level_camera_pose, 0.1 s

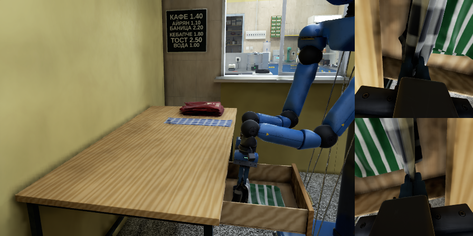R 307 559 1297, -10 99 6, -97 -11 23, 6. L 263 557 1109, -12 99 -6, 97 10 -23, 10. Base. Camera 1359, 0 25 97, 100 2 0
R577640574490599506403489523006 L566639527488599494597510477010 B500500500

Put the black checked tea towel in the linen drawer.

R582644573490599506403489523004 L572643526488599495597511478005
